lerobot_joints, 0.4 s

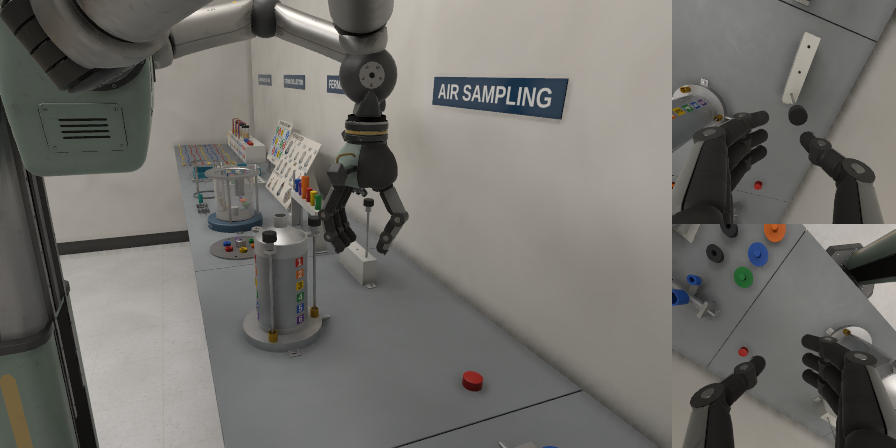R joints 120 55 -120 131 -76 9 28, 411 -261 296, 1 0 -100, -70 71 -1, 42, tips 0 -31 145, 23 29 147, 0 29 147, -23 28 146. L joints 109 19 -121 82 -69 21 -14, 603 140 269, -1 1 -100, 97 25 0, 36, tips 0 28 145, 23 -26 146, 0 -26 147, -23 -27 146. Torso joints 855. Base. Camera 152 -817 527, 34 88 -32, 93 -36 2
{"right_j1.pos": 120.4, "right_j2.pos": 54.8, "right_j3.pos": -119.6, "right_j4.pos": 131.0, "right_j5.pos": -75.7, "right_j6.pos": 9.5, "right_j7.pos": 28.4, "right_grip.pos": 33, "right_thumb_x.pos": 0.0, "right_thumb_y.pos": -30.7, "right_thumb_z.pos": 144.9, "right_index_x.pos": 23.0, "right_index_y.pos": 28.5, "right_index_z.pos": 146.8, "right_middle_x.pos": 0.0, "right_middle_y.pos": 28.9, "right_middle_z.pos": 146.7, "right_ring_x.pos": -23.0, "right_ring_y.pos": 28.4, "right_ring_z.pos": 146.4, "left_j1.pos": 108.8, "left_j2.pos": 19.2, "left_j3.pos": -120.8, "left_j4.pos": 81.9, "left_j5.pos": -68.6, "left_j6.pos": 20.8, "left_j7.pos": -14.0, "left_grip.pos": 29, "left_thumb_x.pos": 0.0, "left_thumb_y.pos": 27.6, "left_thumb_z.pos": 144.7, "left_index_x.pos": 23.0, "left_index_y.pos": -25.7, "left_index_z.pos": 146.1, "left_middle_x.pos": 0.0, "left_middle_y.pos": -26.3, "left_middle_z.pos": 146.6, "left_ring_x.pos": -23.0, "left_ring_y.pos": -26.8, "left_ring_z.pos": 146.2, "t1.pos": 855.1, "forward.pos": 0.0, "left.pos": 0.0, "turn_left.pos": 0.0}

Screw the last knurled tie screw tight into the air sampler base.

{"right_j1.pos": 120.4, "right_j2.pos": 54.8, "right_j3.pos": -119.6, "right_j4.pos": 131.1, "right_j5.pos": -75.7, "right_j6.pos": 9.5, "right_j7.pos": 28.5, "right_grip.pos": 34, "right_thumb_x.pos": 0.0, "right_thumb_y.pos": -30.9, "right_thumb_z.pos": 144.9, "right_index_x.pos": 23.0, "right_index_y.pos": 28.9, "right_index_z.pos": 146.9, "right_middle_x.pos": 0.0, "right_middle_y.pos": 28.7, "right_middle_z.pos": 147.1, "right_ring_x.pos": -23.0, "right_ring_y.pos": 28.6, "right_ring_z.pos": 146.4, "left_j1.pos": 106.5, "left_j2.pos": 18.6, "left_j3.pos": -121.5, "left_j4.pos": 75.2, "left_j5.pos": -68.7, "left_j6.pos": 21.5, "left_j7.pos": 4.6, "left_grip.pos": 29, "left_thumb_x.pos": 0.0, "left_thumb_y.pos": 28.4, "left_thumb_z.pos": 144.4, "left_index_x.pos": 23.0, "left_index_y.pos": -26.0, "left_index_z.pos": 146.2, "left_middle_x.pos": 0.0, "left_middle_y.pos": -26.1, "left_middle_z.pos": 146.2, "left_ring_x.pos": -23.0, "left_ring_y.pos": -27.0, "left_ring_z.pos": 146.3, "t1.pos": 855.1, "forward.pos": 0.1, "left.pos": -0.1, "turn_left.pos": 0.0}
